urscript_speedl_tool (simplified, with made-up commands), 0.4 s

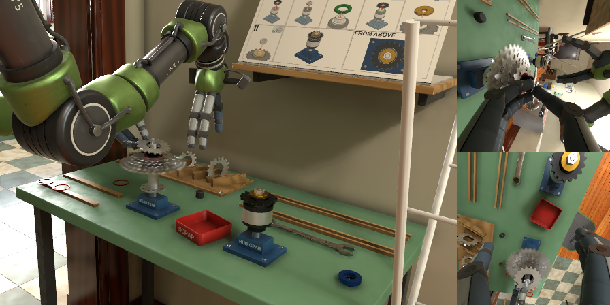R -30 235 936, 0 100 0, -27 0 -96, 126, tips 0 -75 146, 12 74 147, -12 74 147. L -183 277 1028, 74 33 -58, 22 -94 -26, 0, tips 0 6 145, 12 -7 146, -12 -6 147. Base. Camera 435, 1 28 96, 100 -5 0

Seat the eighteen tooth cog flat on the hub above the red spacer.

right: speedl(in_tool([0.000, 0.000, 0.000, 0.00, 0.00, 0.00]), a=5)
right: rq_move(0)
right: set_thumb([0.000, 0.000, 0.000])
right: set_index([0.000, 0.000, 0.000])
right: set_middle([0.000, 0.000, 0.000])
left: speedl(in_tool([0.001, -0.010, -0.004, 0.07, -0.01, -0.01]), a=5)
left: rq_move(255)
left: set_thumb([0.000, 0.000, 0.000])
left: set_index([0.000, 0.000, 0.000])
left: set_middle([0.000, 0.000, 0.000])
set_base([0.000, 0.000, 0.000])
